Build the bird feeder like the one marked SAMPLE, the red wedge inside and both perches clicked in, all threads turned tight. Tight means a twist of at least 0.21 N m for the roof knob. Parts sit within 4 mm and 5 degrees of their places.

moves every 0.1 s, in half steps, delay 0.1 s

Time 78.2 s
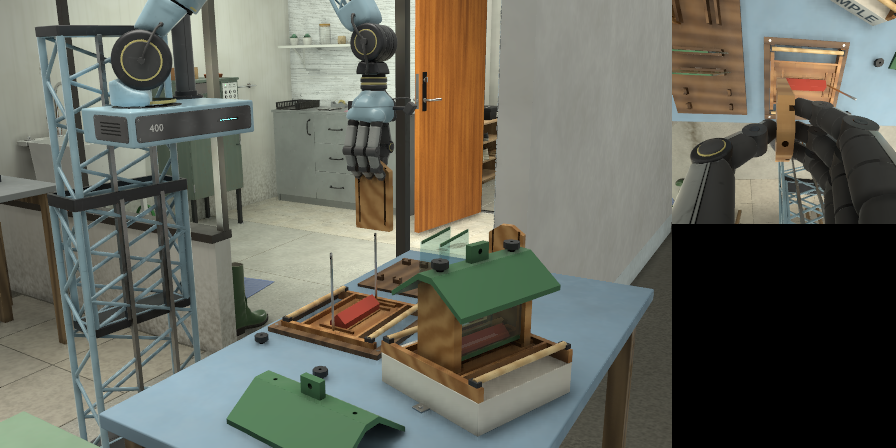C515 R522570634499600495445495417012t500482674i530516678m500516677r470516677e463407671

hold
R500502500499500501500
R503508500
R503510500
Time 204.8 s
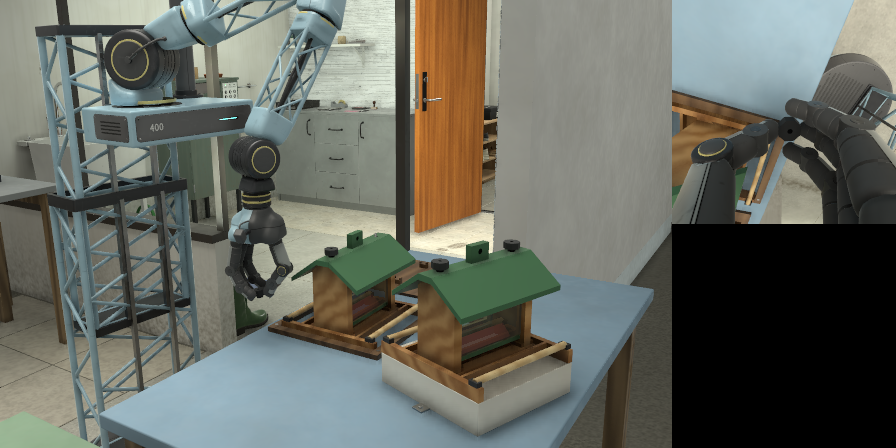C515 R460623593500600501405500532022t500482674i530511675m500528680r470511675e498452633

R530412519500478500500t500502499
R534420523500446500500t500503499m500489497e445412549
R537434523501414501500m500488496e457434556
R535450524501396501500t500505498m500488496e466450548
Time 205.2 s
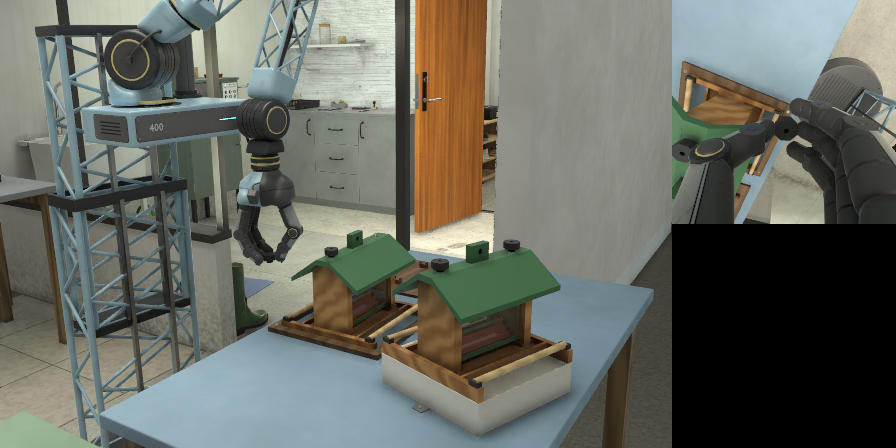C515 R466605596500600500401500516023t500478676i530515677m500524679r470515677e485429640

R532460521500388500500t500506498e469460537
R532468521500386500500t500508498i500499500m500487497r500499500
R532472521500384500500t500509497m500487496
R534476523500384500500
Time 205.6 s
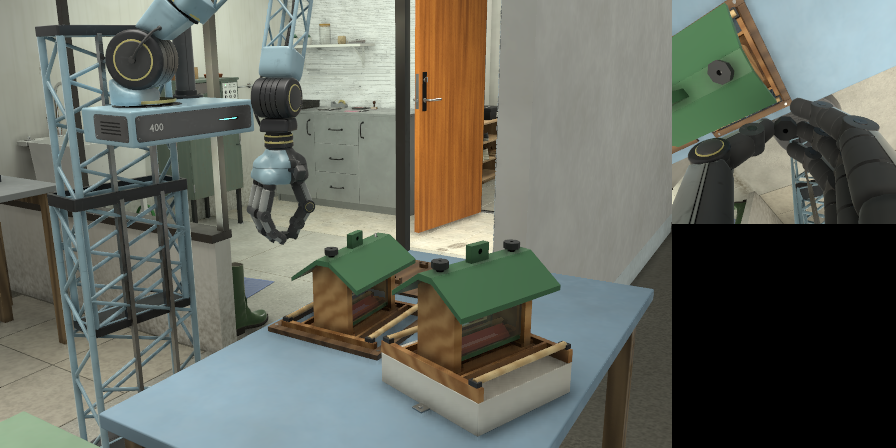C515 R473596601500600500417500444023t500478676i530515677m500524679r470515677e478420648

R534480520500386500500t500508498m500489497
R532484521500386500500t500507498e477478503
R532488521500386500500t500506498i500501500r500501500
R531490523500386500500t500505498m500490496
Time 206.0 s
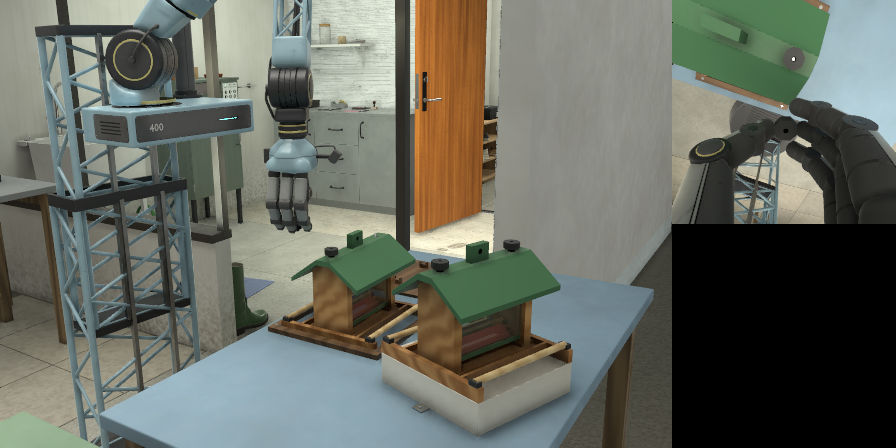C515 R480591605500600499483499402023t500478676i530514677m500524679r470514677e473414649

R532490521500386500500t500504499m500490497
R532492521501386501500
R532494521501386501500t500506498m500488496
R532494521501386499500e486492483
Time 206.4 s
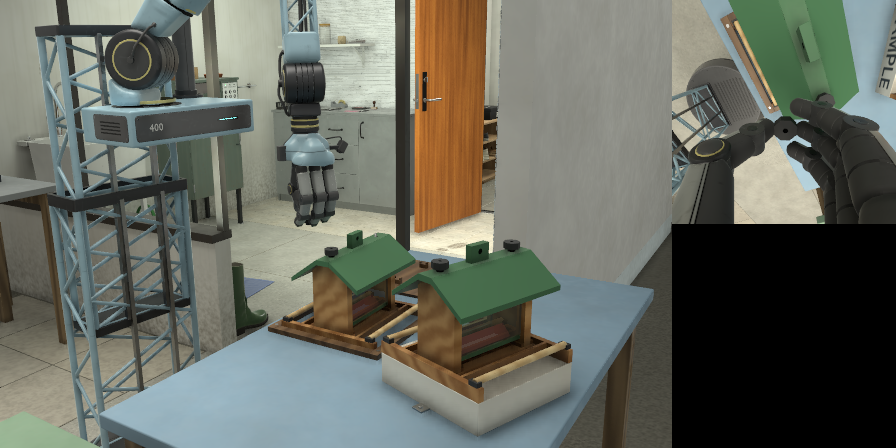C515 R486589610500600499559499419023t500477676i530515677m500524679r470515677e468411646

R531494520501386499500e486492483
R531494520500386500500e487492482
R532494521500384500500e489494480
R532494521500386500500
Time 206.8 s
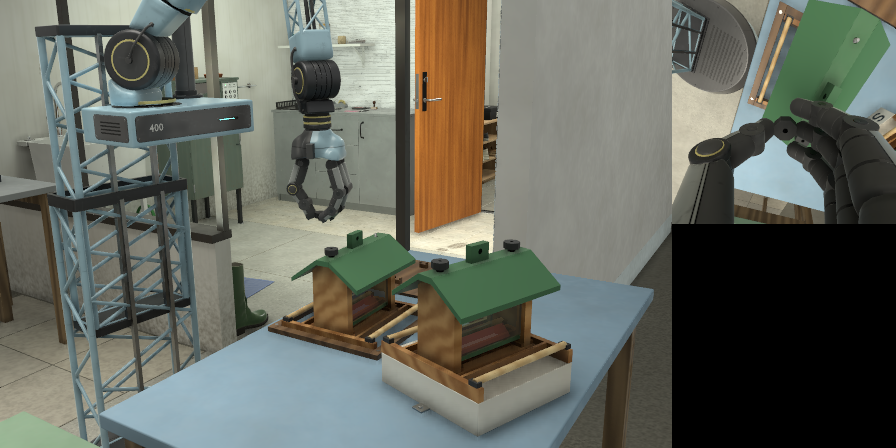C515 R493588614501600499599499486023t500477676i530515677m500523679r470515677e466410643

R531494520500386500500
R531494520500386500500
R531494520501386499500
R532494521501386499500
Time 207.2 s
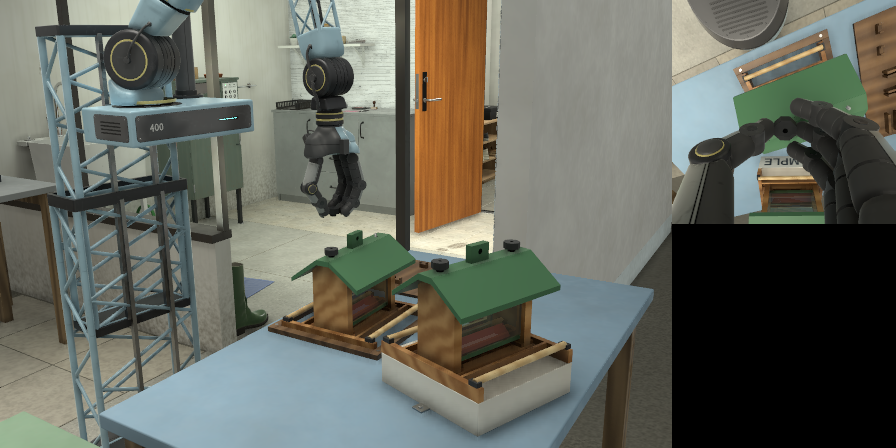C515 R501587619501600500572499570023t500477676i530515677m500523679r470515677e464409638

R532496521500386500500
R534498523500386500500e502504482
R535498524500386500500e502506479
R535498524500384500500
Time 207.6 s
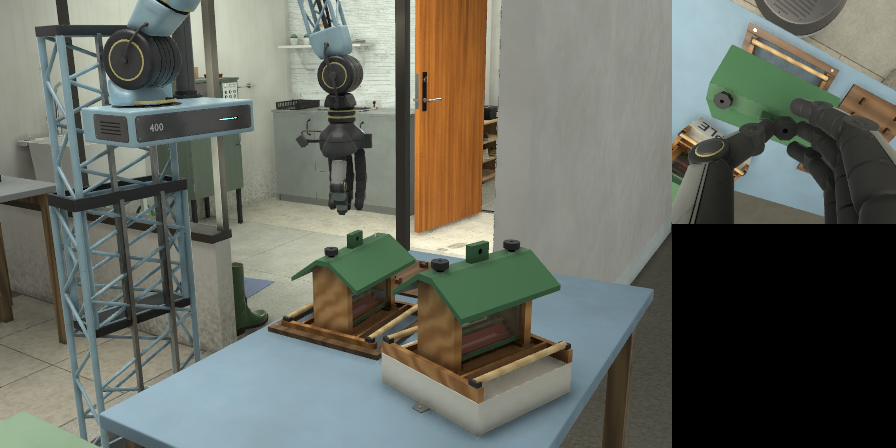C515 R507586623501600500510500600023t500477676i530515677m500523679r470515677e463409635

R537498523500384500500
R538500524501386499500
R539504526501386499500
R541508527501386499500e514524466
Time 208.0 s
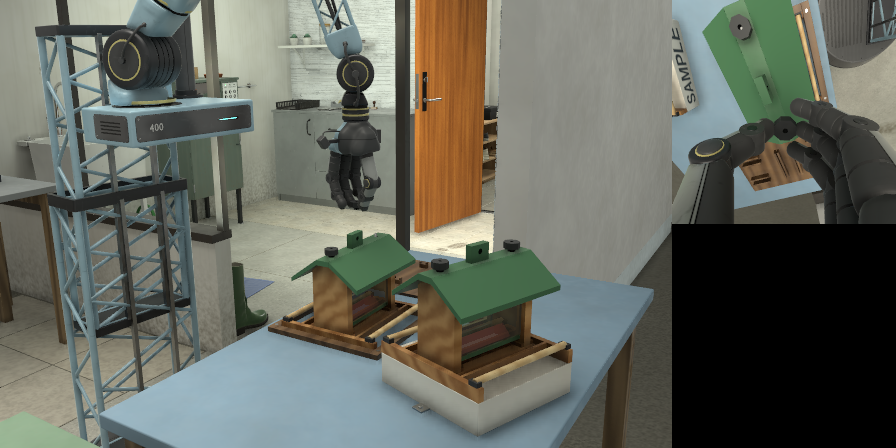C515 R514586628501600501435500576023t500477676i530515677m500523679r470515677e464411628

R541518527500388500500e523530469
R538528527500392500500
R527536519500412497500
R513540507501442499500e526542461
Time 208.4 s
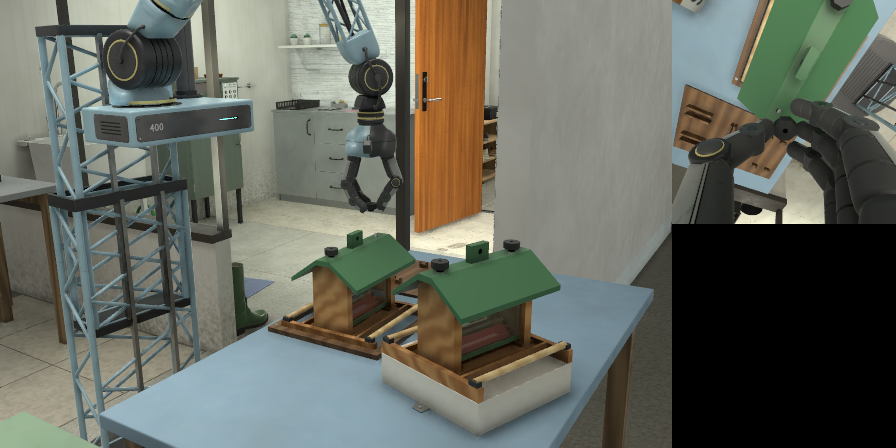C515 R523590634501600501400501499023t500477676i530515677m500523679r470515677e469420619

R503530503501472499500e517530469
R501516501e509516483
Re501502499
hold
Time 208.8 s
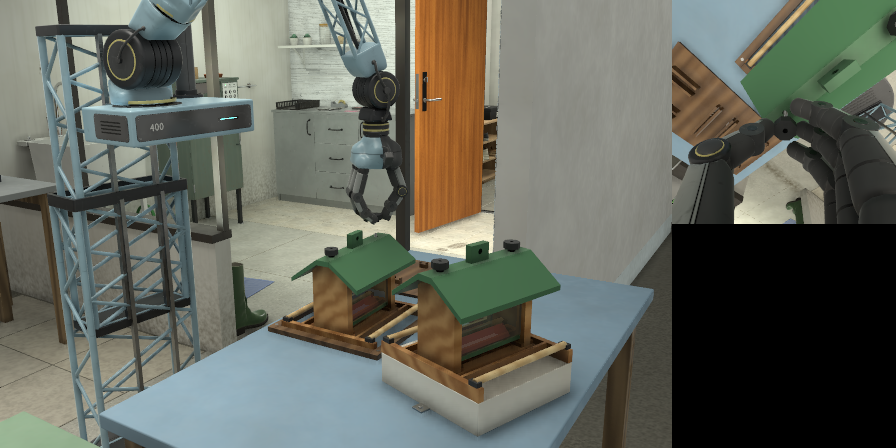C515 R524595635501600502402501480023t500477676i530515677m500523679r470515677e472424615

hold
hold
R497504500499500501500e501506493
R497508500e504510490
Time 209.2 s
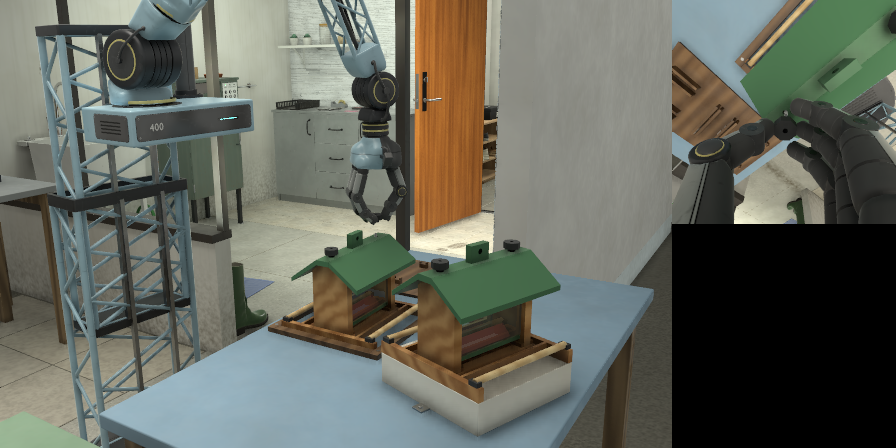C515 R524595635501600502402502481023t500477676i530515677m500523679r470515677e472423615

R497512500e504512487
R500512500e504512487
R497510500e504512487
R499510499e504512487
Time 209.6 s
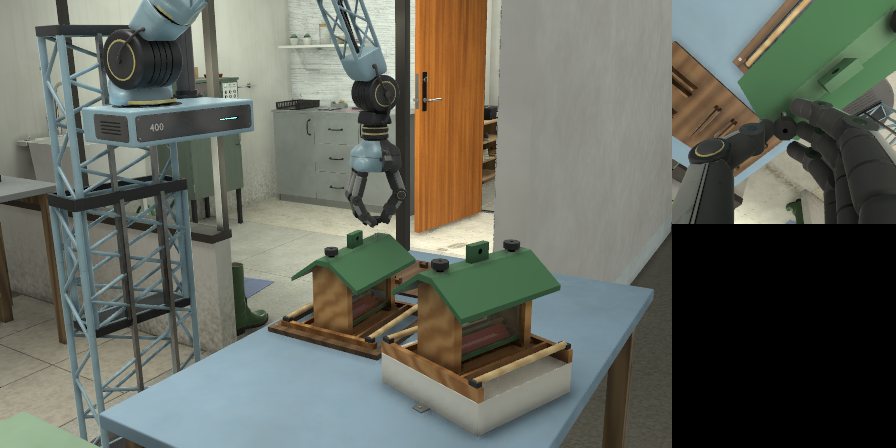C515 R524597635501600501402501481023t500477676i530515677m500523679r470515677e472426613

R499510499e504512487
R500512500e506514489
R500510500e506510494
R499510501e507510499
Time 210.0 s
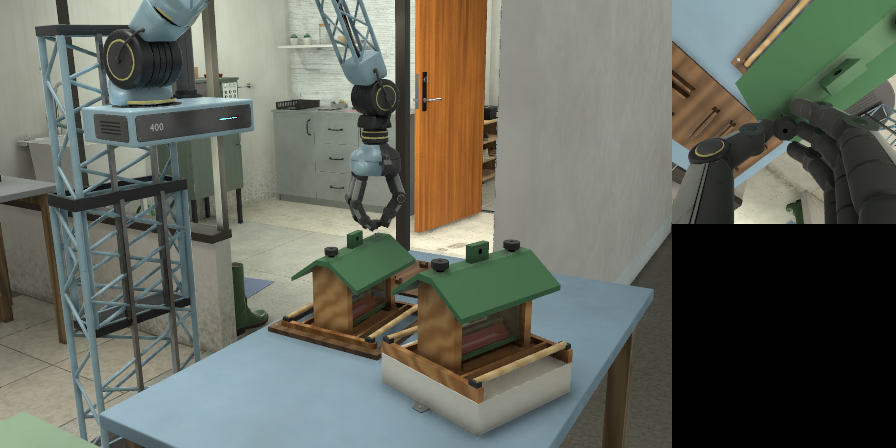C515 R524599635501600501402501481023t500477676i530515677m500523679r470515677e473428610

R500510500e507508501
R500512500e508508503
R500512500e508508503
R500510500e508508503
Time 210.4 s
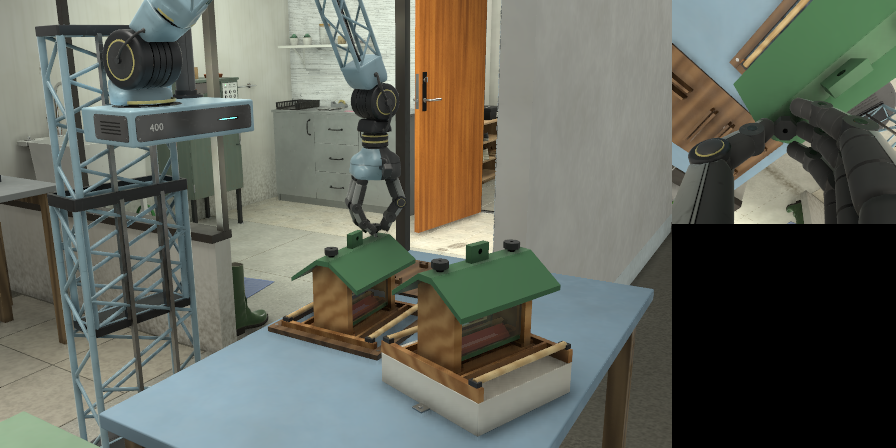C515 R524602635501600501402501481023t500477676i530515677m500523679r470515677e475430610

R500510500e508508503
R499508499499500501500t500507498i500499500r500499500e506506503
R497506500t500508498e504504501
hold
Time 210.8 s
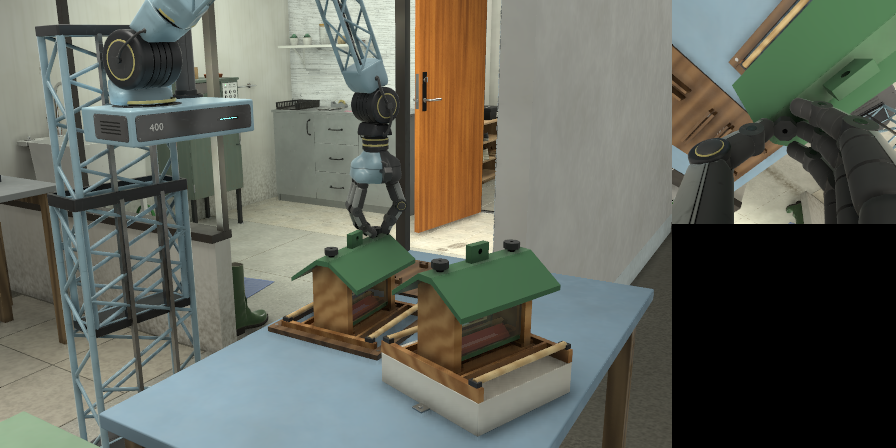C515 R524603635501600501402501481023t500477676i530515677m500523678r470515677e476431611

Rt500509497
Rt500508497m500490497
hold
R499506499500532500500
R499506499501574499500m500489497
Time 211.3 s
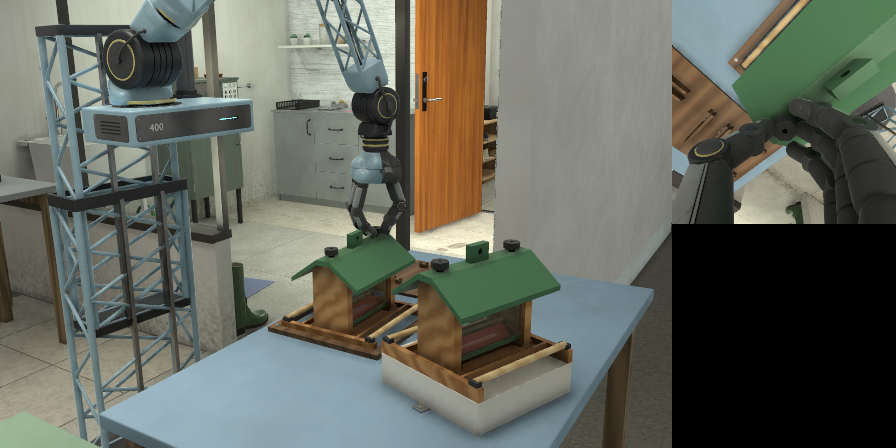C515 R524603635500600500402500482023t500477676i530515677m500523678r470515677e476431611

R500506500501608499500t500510498i500499500m500488497r500499500
R500506500500620500500t500510497
R500506500500622500500t500511497
R500506500500622500500t500510497m500489497e518492567
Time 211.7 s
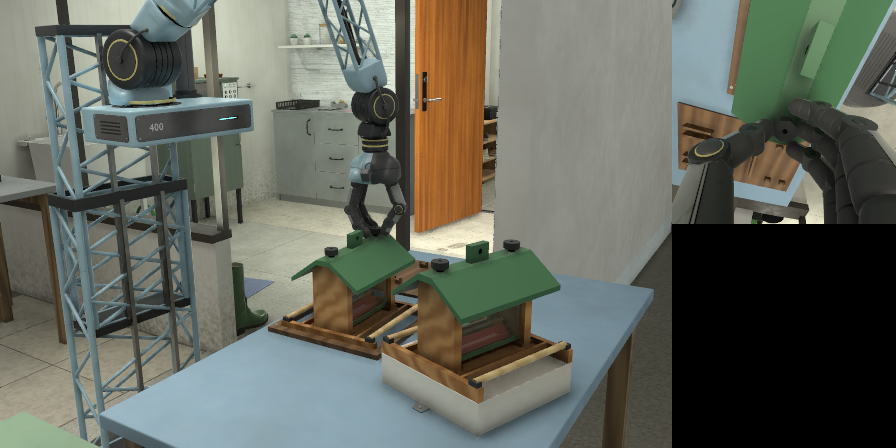C515 R524604635501600501409500542022t500477676i530514677m500523678r470514677e478428619

R500506500500622500500t500509497
R500506500499622501500t500508498i500501500r500501500
R500506500499624501500t500507498m500490497
R500506500500624500500
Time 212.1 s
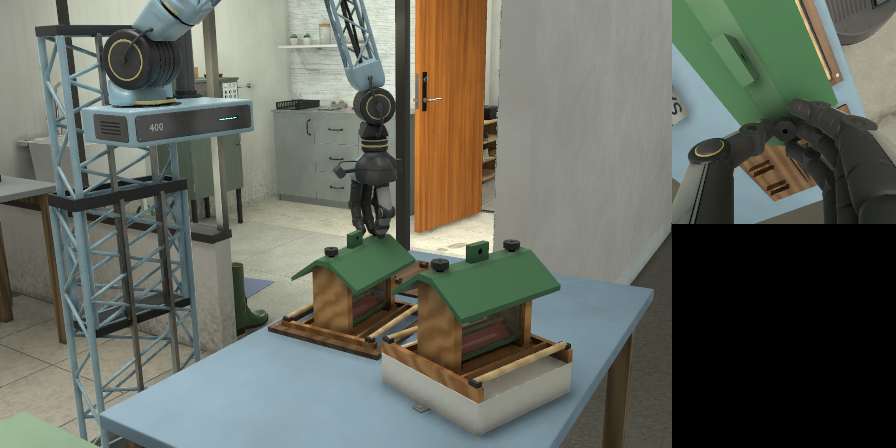C515 R524604635501600501470499596022t500478676i530514677m500523678r470514677e480426630

R500506500500622500500
R500506500500622500500m500489497
R501506501500622500500t500509497m500488497
R501506499500622500500i500499499r500499499e514506557
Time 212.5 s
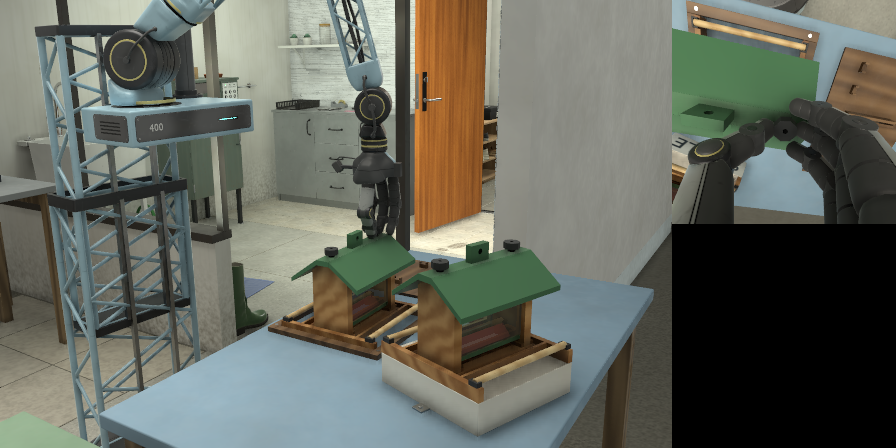C515 R523604634501600501560498580023t500477676i530515677m500523678r470515677e482426642

R501506499500622500500
R503506500500624500500t500510497i500499500r500499500
R501506499500624500500t500511497i500499500m500487497r500499500
R501506499500622500500t500512496
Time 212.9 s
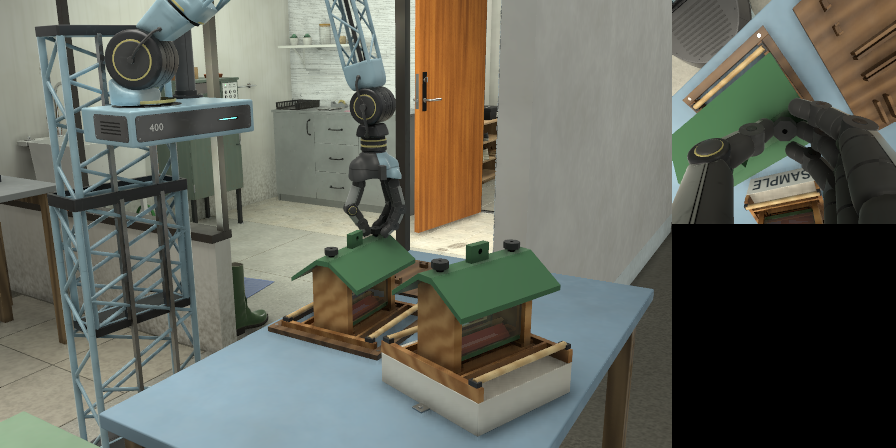C515 R523604635501600500598499518022t500477676i530514676m500523678r470514676e484426650

R501506499499622501500
R501506499499622501500
R501506499499622499500t500511497m500488497
R501506499499620499500e512522569
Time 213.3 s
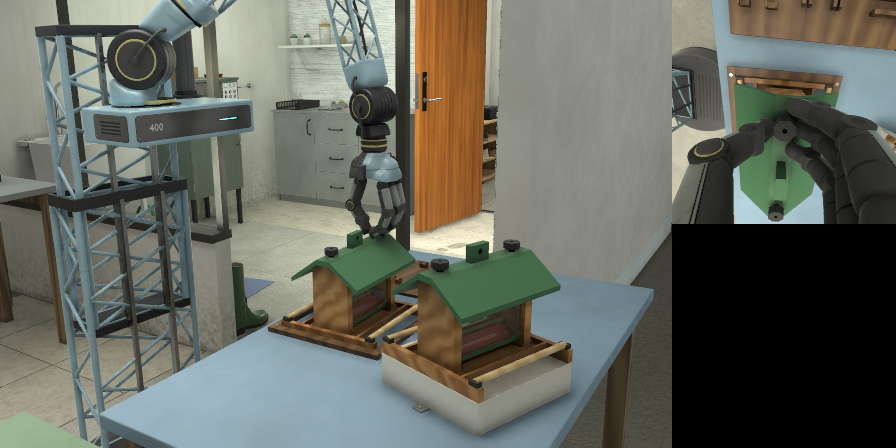C515 R523604635500600500579500439022t500477676i530513676m500523678r470513676e486428662

R500506497500616500500t500510497i500501500r500501500
R501506499500614500500t500510497m500489497
R500506497500612500500t500509497m500490497
R500506497500608500500m500489497e511532568
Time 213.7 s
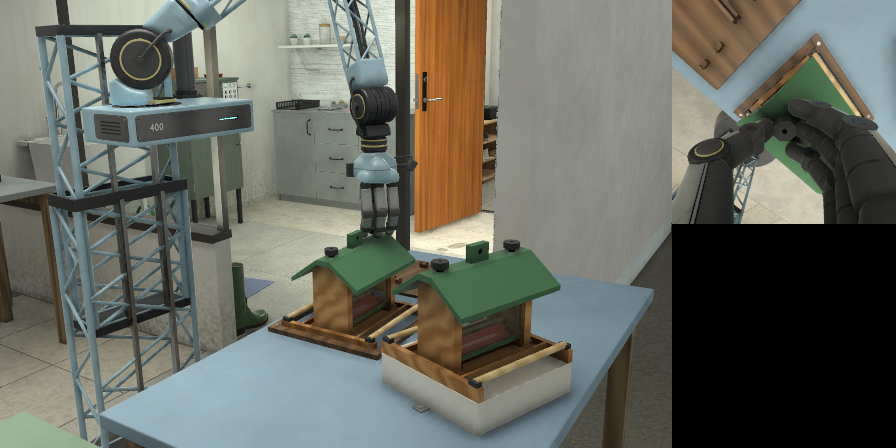C515 R522604635500600500511500401022t500477676i530514676m500523678r470513676e487431674

R500506500499604501500t500510497
R500506500499600501500t500511497
R499506499500598500500i500499500m500488497r500499500
R500506497500598500500e505530542
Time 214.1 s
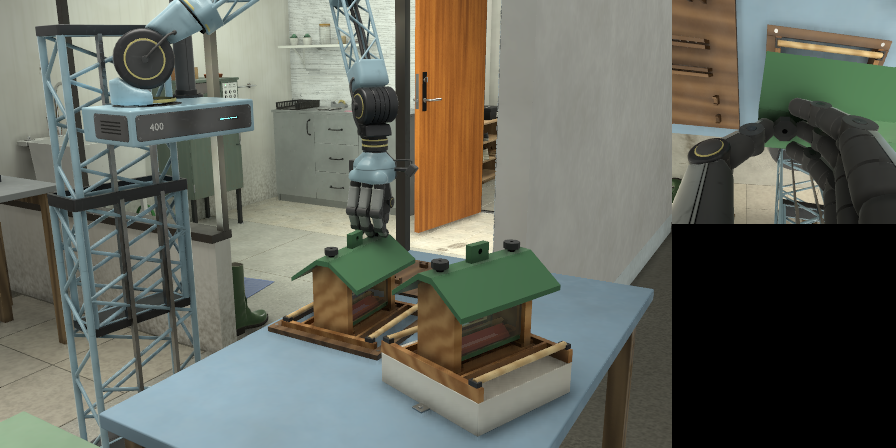C515 R522605635499600500443499418022t500477676i530514676m500523678r470514676e489437687

R499506499500598500500
R499506499500598500500e505534545
R499506499500598500500t500509497i500501500m500490497r500501500
R499506499500596500500t500508497
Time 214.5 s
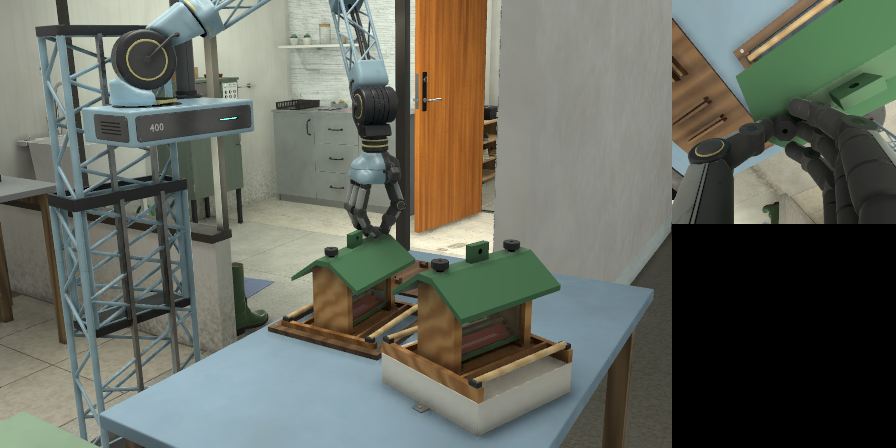C515 R522605635500600500402500479022t500477676i530513676m500523678r470513676e489443698

R500506500500594500500r500502501e504528533
R499506499500594500500m500489497
R500506500500594500500t500509497m500488497r500499500
R500506500500568500500t500510497i500499500e503522520
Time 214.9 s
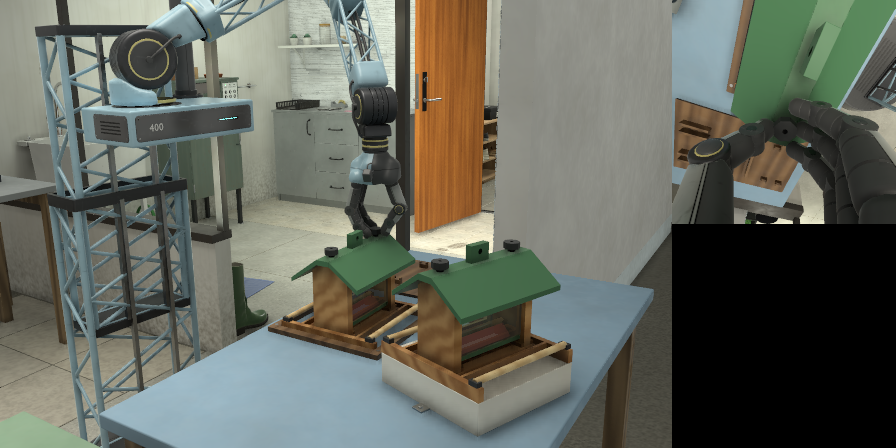C515 R522605635500600500407499535023t500477676i530514676m500523678r470515677e490447702

R500506500500534500500
hold
Rm500489497
hold
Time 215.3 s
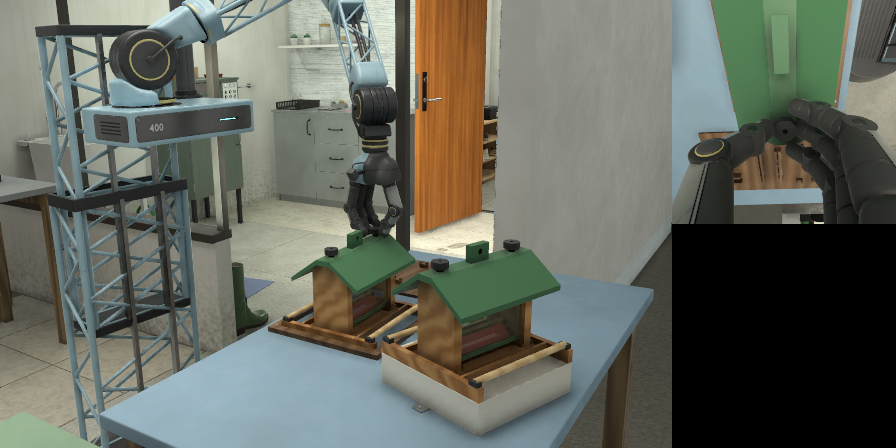C515 R522605634500600500422500563022t500478676i530513676m500523678r470513677e490449705

R499506501t500506498m500493498
R497506503t500501500m500498500
R496506504t500499500i500501500m500500501r500501500
Rm500501500
R496502504t500499500i500502500r500502500
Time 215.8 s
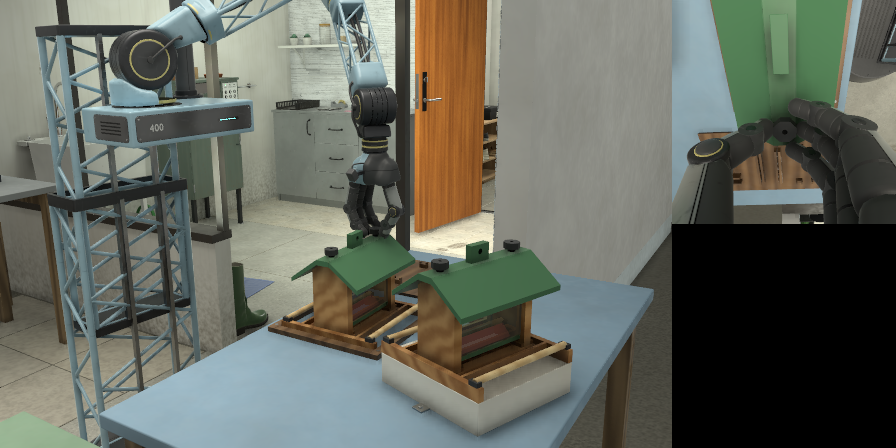C515 R522605635500600500422500562025t500476676i530513676m500524679r470514676e490449705

R497496500i500502500m500501499r500502500
R499494499500488500500t500497499i500504500m500504500r500504500
R499496499500456500500t500494499i500511501m500507500r500511501
R499498499500426500500t500491499i500513501r500513501e499482479
